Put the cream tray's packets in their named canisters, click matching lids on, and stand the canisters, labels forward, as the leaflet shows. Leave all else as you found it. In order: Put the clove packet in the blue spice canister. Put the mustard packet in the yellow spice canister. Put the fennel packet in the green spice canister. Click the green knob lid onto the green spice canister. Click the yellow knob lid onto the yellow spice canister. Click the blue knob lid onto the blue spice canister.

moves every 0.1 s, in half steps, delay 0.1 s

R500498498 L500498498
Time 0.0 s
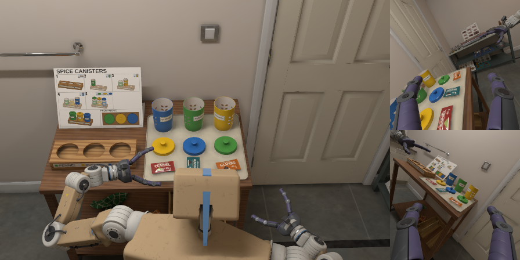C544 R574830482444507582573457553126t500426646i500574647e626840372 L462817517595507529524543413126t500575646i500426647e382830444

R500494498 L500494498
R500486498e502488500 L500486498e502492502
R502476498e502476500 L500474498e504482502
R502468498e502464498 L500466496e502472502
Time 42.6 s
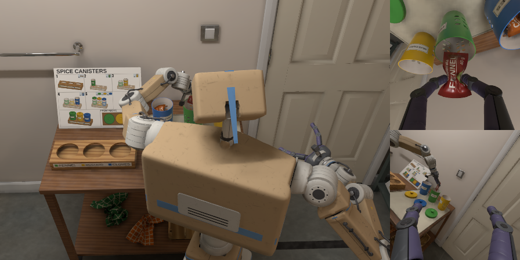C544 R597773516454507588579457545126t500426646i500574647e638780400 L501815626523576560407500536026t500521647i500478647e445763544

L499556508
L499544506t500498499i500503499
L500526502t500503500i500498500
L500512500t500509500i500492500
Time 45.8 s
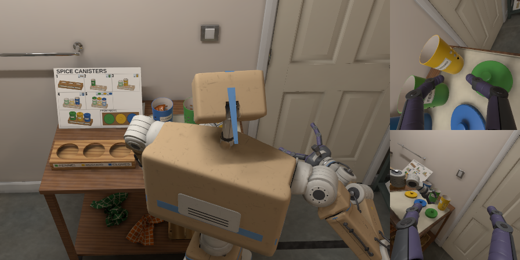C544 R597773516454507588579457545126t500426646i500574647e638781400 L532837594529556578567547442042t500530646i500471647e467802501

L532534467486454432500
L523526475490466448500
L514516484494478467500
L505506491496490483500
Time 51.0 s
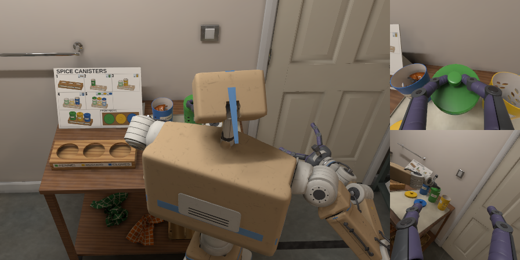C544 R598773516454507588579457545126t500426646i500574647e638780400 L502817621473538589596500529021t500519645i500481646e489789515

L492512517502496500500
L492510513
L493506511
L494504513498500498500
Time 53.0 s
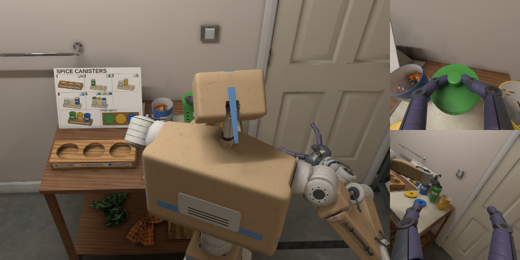C544 R597773516454507588579457545126t500426646i500574647e638780400 L501814626475551582596500529021t500519645i500481646e490784521

L496456445502514500500
L497478419502522500500
L495492401500530500500e440564429
L496496399500530500500e438554430
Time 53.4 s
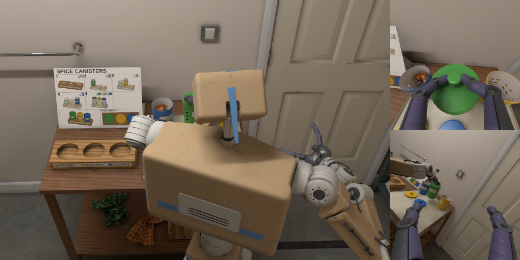C544 R597773516453507588579457545126t500426646i500574647e638780400 L501808611488551585599499514021t500519645i500481646e482795510

L498498415500524502500e448540442
L499500443500516502500e466524460
L497500471500510500500e482512478
L497500490e495504491
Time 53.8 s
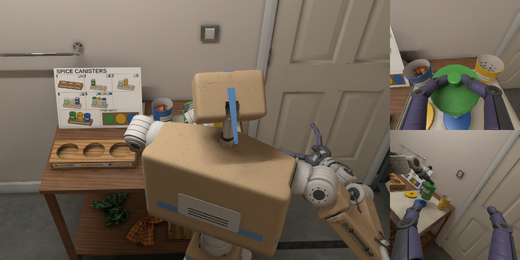C544 R597773516454507588579457545126t500426646i500574647e638780400 L502808598500551586600500500021t500519645i500481646e474801500

hold
hold
hold
hold
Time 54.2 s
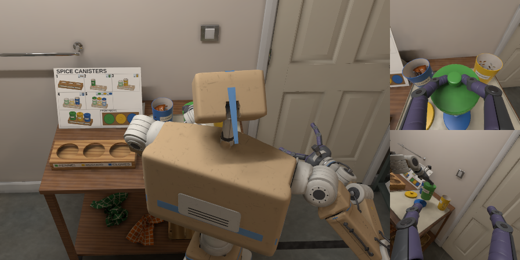C544 R597773516454507588579457545126t500426646i500574647e638780400 L502808598500551586600500500021t500519645i500481646e473801500

hold
L484498496
L467498492
L441498487500502500500
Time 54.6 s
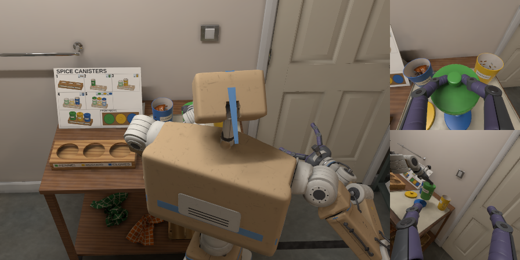C544 R598773516454507588579457545126t500426646i500574647e638780400 L499808597501551586600500500021t500519645i500481646e471802499

L419498485502504500500
L402498480502506500500
L388498475500506500500
L390496475500506500500e356486443
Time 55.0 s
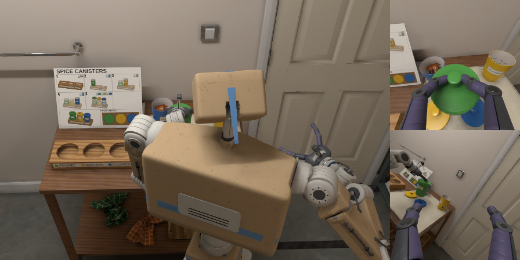C544 R597773516453507588579457545126t500426646i500574647e638780400 L479808593503551586600500496021t500519645i500481646e451804491

L396496474e358470443
L399498472500506498500e373458449
L393500467498506498500e375440453
L390502463496506500500
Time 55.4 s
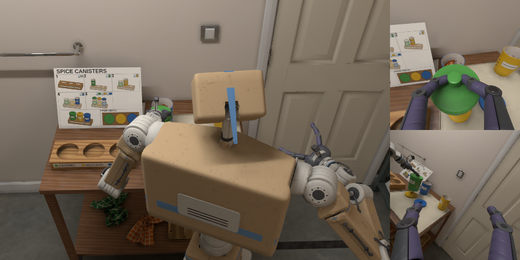C544 R597773516453507588579457545126t500426646i500574647e638781400 L457808587506551586600500493021t500519645i500481646e422796479

L387498465496506500500
L385498466496506498500
L385498466496506500500
L383496466496506500500
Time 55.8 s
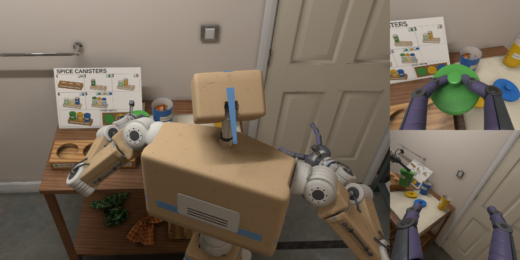C544 R597773516453507588579457545126t500426646i500574647e638781401 L432808580510553584599500488021t500519645i500481646e404779468

L385496468498506500500
L383494468498504502500e494480461
L381494466498504502500e507502475
L385496466498504502500e503500488
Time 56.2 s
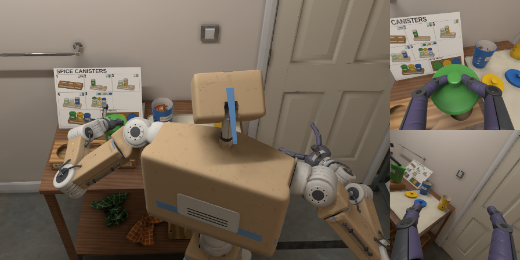C544 R597773516454507588579457545126t500426646i500574647e638781401 L408808573513555583599500484021t500519645i500481646e402773460

L385498466498504502500e496494504
L388496473496506502500e482478518
L391496483494506501500e466456530
L396498498494506501500
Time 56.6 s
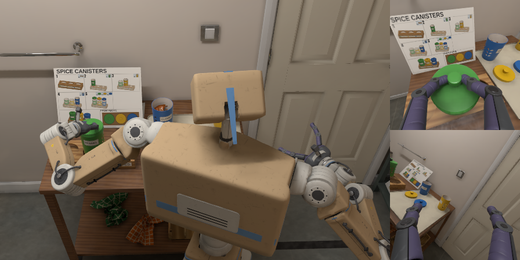C544 R597773516454507588579457545126t500426646i500574647e638780401 L384808567517557580598499480021t500519645i500481646e398768463

L396498510492508503500
L407496517489508505500e460432598
L423496523489508505500e475430610
L443498522492506503500e488434605
